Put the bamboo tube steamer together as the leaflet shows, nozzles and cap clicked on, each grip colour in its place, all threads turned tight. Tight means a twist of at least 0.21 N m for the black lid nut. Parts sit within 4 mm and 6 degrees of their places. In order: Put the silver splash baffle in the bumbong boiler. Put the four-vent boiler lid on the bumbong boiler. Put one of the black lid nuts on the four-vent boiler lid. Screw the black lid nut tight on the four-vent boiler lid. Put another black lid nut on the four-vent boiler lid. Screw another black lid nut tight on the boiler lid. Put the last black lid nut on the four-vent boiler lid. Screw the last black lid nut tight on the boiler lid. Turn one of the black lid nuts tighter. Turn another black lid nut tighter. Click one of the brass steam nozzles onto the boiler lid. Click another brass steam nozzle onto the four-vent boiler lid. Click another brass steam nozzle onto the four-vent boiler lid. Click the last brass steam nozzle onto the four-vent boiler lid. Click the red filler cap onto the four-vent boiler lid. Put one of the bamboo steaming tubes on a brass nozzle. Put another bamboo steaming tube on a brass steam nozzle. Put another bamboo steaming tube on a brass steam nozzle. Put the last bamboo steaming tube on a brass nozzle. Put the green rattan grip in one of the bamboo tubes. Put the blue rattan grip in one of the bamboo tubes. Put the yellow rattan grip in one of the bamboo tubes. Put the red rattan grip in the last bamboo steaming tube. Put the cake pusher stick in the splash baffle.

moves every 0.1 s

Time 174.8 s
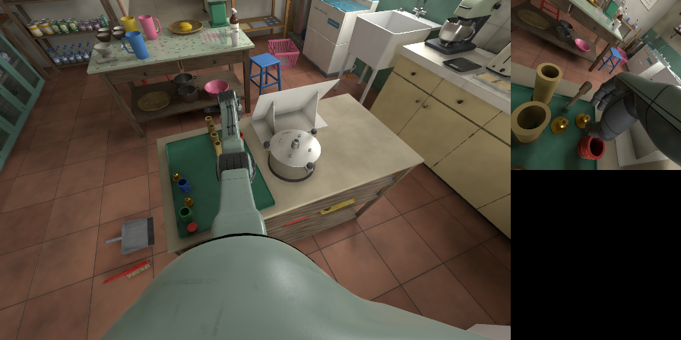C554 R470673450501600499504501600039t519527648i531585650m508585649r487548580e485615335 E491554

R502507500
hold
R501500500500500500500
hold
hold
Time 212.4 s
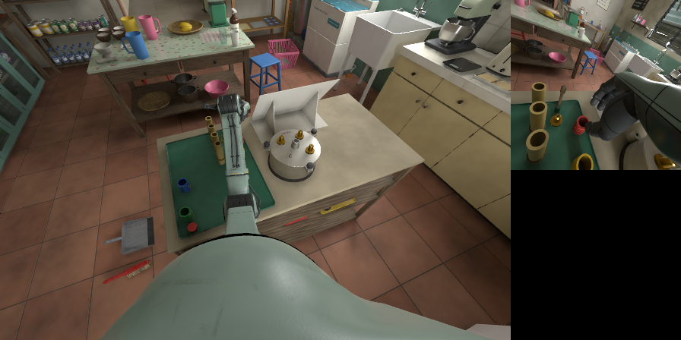C554 R474651431486597518531487594038t519527648i531585650m508585650r487548580e489641315 E491554

R470534521503499503500
R473538518503499502500
R476539515
R481536512502500501500
R486528508
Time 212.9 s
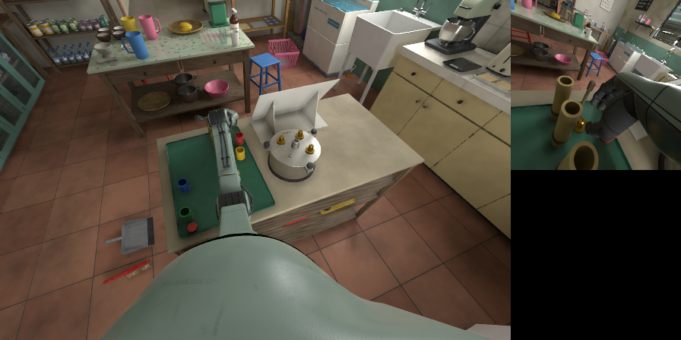C554 R461671439483596520530485594038t519527648i531585650m508585650r487548580e483639316 E491554

R492518505
R497509502
hold
hold
R500500500
hold
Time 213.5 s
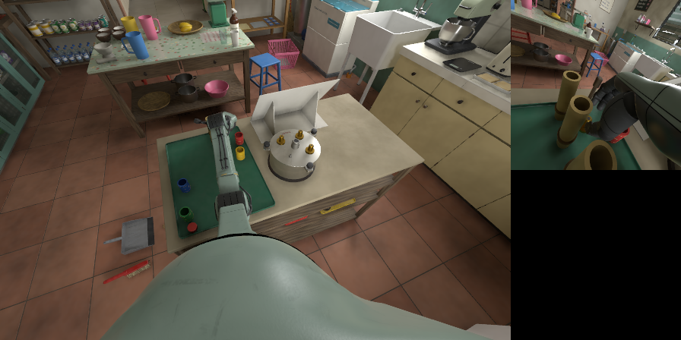C554 R459674440483596521531485594038t519527648i531585650m508585650r487548580e482639316 E491554

hold
hold
R500506500t500503500i500497500m500497500
R500512500t500504500i500496500m500495500
R500517499i500496500
R500518499t500503500i500496500m500495500
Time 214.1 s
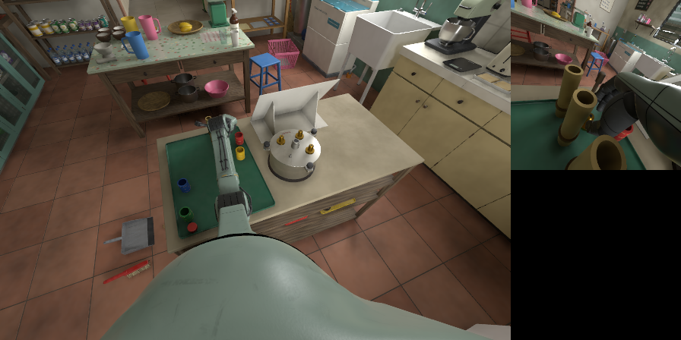C554 R459679440483596521531485594031t520531648i531581650m508581650r487548580e482640315 E491554

R499515500t500503500i500496500m500495500
R500510500i500496500m500495500
R500506500t500503500i500495500m500495500
Rt500503500i500495500m500495500
Rt500503500i500495500m500495500
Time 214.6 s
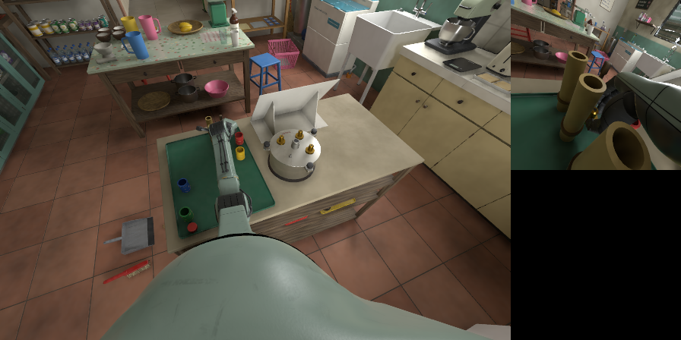C554 R459684440483596521531485594020t520535648i531575650m508573650r487548580e482640315 E491554

Rt500504500i500501500m500495500
Ri500502500m500495500
Rt500504500m500495500
Rt499500500i500499500m500499500
Rt500507498i499495499m499498498r500500498
